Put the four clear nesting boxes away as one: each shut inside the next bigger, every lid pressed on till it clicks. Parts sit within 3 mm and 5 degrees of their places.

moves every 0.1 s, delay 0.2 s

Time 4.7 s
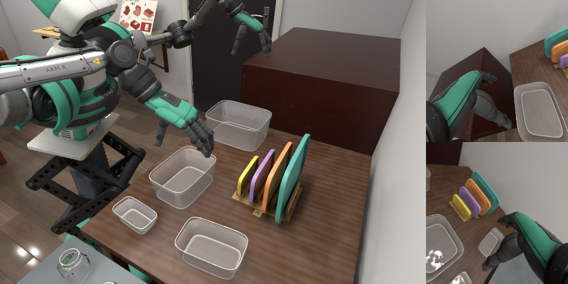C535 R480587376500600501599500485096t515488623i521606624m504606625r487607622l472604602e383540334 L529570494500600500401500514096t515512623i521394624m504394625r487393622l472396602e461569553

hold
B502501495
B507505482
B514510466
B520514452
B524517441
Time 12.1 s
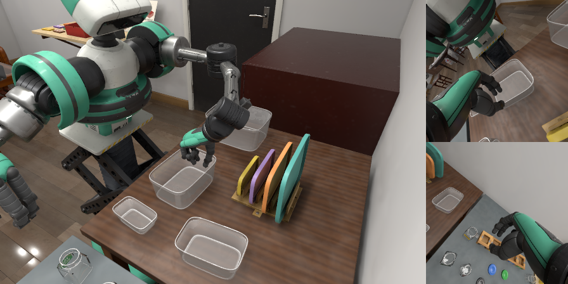C535 R424576319500600500587500451024t515527624i524566625m506566625r490540566l479539559e356594349 L487619400500600501583500445018t515470625i524436625m506436625r490460566l479461560e503569465

hold
L504515504
L508530507
L506531506500499500500
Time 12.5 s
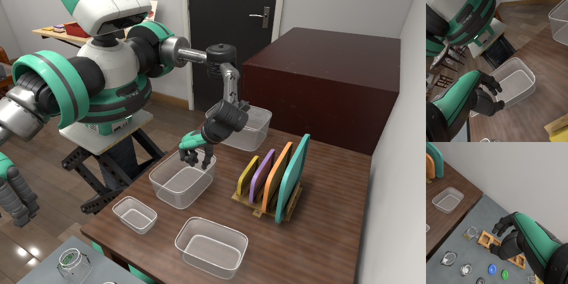C535 R424576319500600500587500451024t515527624i524566625m506566625r490540566l479539559e356594349 L487622401500600500583500445018t515470625i524436625m506436625r490460566l479461560e503570466

L503522503
L500512501
hold
hold
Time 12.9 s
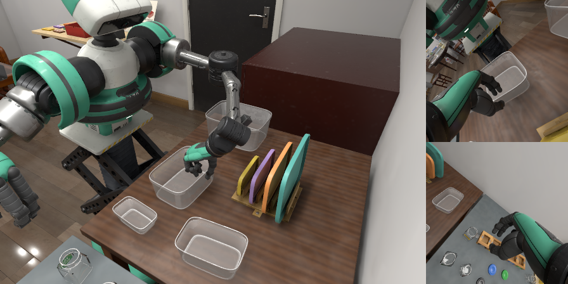C535 R424576319500600500587500451024t515527624i524566625m506566625r490540566l479539559e356594349 L489632403500600500584500445018t515470625i524436625m506436625r490460566l479461560e504575467

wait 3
Lt500494500i500504500m500505500
L500500499
L501500499t500494500i500505500m500505500
Lt500495500i500505500m500505500
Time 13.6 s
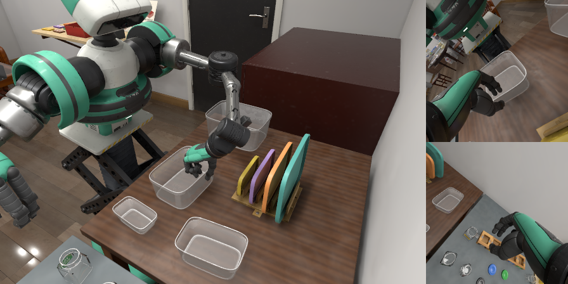C535 R424576319500600500587500451024t515527624i524566625m506566625r490540566l479539559e356594349 L489632403500600500584500445013t515467625i524438625m506439625r490460566l479461560e504575467

Lt500495500i500505500m500505500
Lt500495500i500505500m500505500
Lt500495500i500505500m500505500
Lt500497499i500501500m500501499
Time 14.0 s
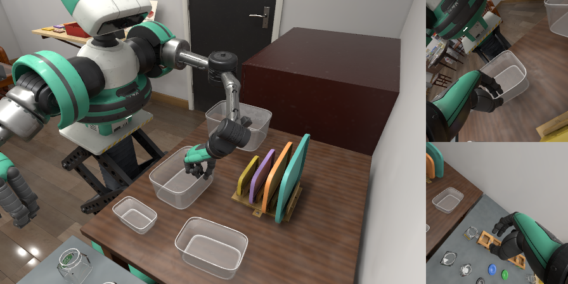C535 R424576319500600500587500451024t515527624i524566625m506566625r490540566l479539559e356594349 L489632402500600500584500445001t515461625i524444625m506445626r490460566l479461560e504575467

Lt501489496i499504498m500504497r500500499l500500499
Lt502481492i498507496m500508495r500500497l500500497
Lt502477490i497510495m499510494
Lt502479491r500500497l501500497
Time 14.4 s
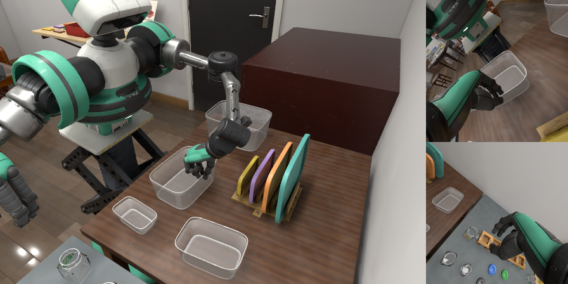C535 R424576319500600500587500451024t515527624i524566625m506566625r490540566l479539559e356594349 L489632402500600500584500445000t516459624i524446625m506446625r490460565l479461558e504575467

Lm499511495r500500497
Lr500500497l501499498
Lr500500497l500500498
hold
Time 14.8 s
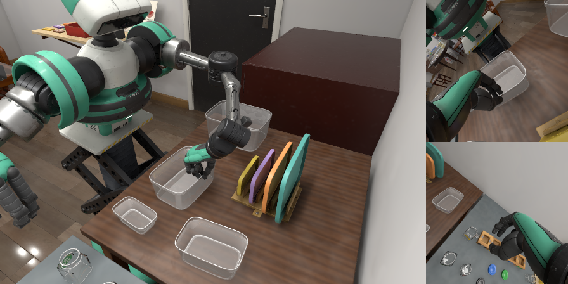C535 R424576319500600500587500451024t515527624i524566625m506566625r490540566l479539559e356594349 L489632402500600500584500445000t515458624i523446625m506446625r490460562l479461556e504575467

Lr500499497l500500498
hold
hold
Lr499499499l500499499
L500494500e501494500
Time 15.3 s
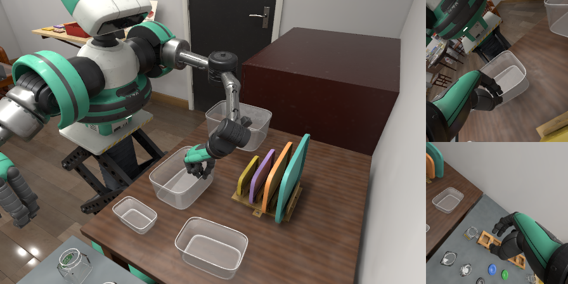C535 R424576319500600500587500451024t515527624i524566625m506566625r490540566l479539559e356594349 L489632402500600500584500445000t515458624i523446625m506446625r490459558l479460553e504575467

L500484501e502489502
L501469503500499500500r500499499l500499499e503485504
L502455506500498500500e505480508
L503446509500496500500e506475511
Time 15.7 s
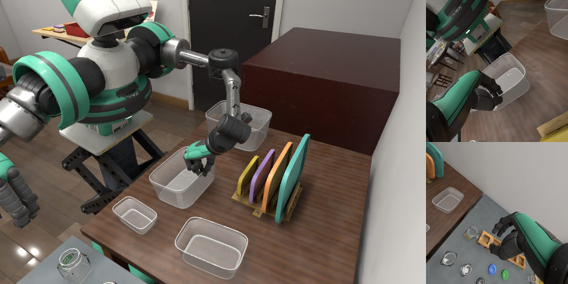C535 R424576319500600500587500451024t515527624i524566625m506566625r490540566l479539559e356594349 L489625403500600500584500446000t515458624i523445625m506446626r490459557l478459552e505571468

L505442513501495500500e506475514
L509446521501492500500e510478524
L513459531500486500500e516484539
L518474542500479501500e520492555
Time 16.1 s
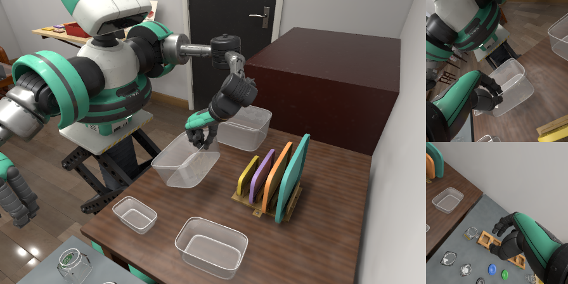C535 R424576319500600500587500451024t515527624i524566625m506566625r490540566l479539559e356594349 L492600410501600500589500455000t515458624i523445625m506445626r490458556l478458551e508561475

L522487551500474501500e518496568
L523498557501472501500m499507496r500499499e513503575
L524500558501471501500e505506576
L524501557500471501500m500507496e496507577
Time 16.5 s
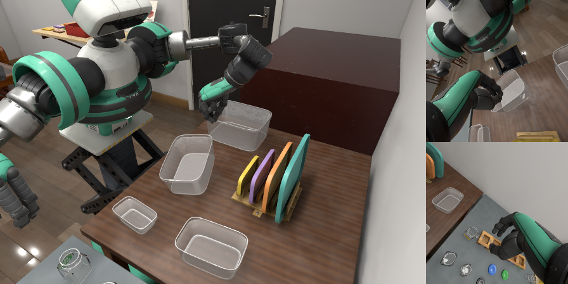C535 R424576319500600500587500451024t515527624i524566625m506566625r490540566l479539559e356594349 L501595432500600500600500491000t515454623i523447624m505449624r490458556l478458551e515559502

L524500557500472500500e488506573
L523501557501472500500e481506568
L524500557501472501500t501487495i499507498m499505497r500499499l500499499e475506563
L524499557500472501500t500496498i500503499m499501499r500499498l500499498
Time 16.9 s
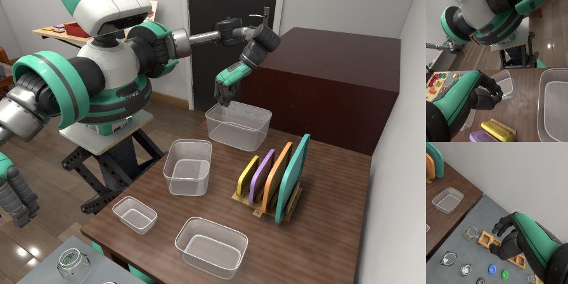C535 R424576319500600500587500451024t515527624i524566625m506566625r490540566l479539559e356594349 L510595453500600500596500528000t516454623i523447624m506449624r490457556l478458551e511562534

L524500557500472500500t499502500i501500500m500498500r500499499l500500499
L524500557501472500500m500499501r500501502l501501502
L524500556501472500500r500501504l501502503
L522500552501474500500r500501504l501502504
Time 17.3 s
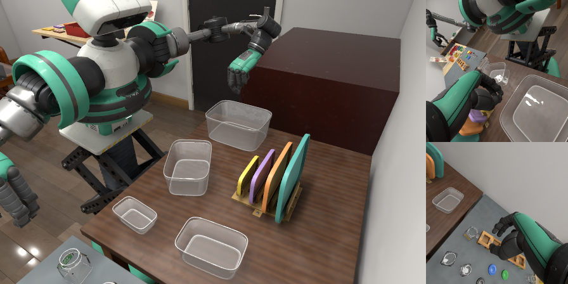C535 R424576319500600500587500451024t515527624i524566625m506566625r490540566l479539559e356594349 L521595478500600500576500565000t515456623i524446625m506447625r490457555l478458550e496566557

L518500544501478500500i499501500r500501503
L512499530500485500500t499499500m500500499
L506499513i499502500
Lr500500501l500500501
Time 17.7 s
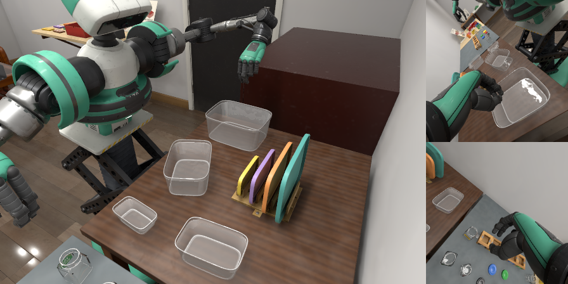C535 R424576319500600500587500451024t515527624i524566625m506566625r490540566l479539559e356594349 L528595498500600499550501586000t515456623i524446625m506448625r490458559l479460554e484569568

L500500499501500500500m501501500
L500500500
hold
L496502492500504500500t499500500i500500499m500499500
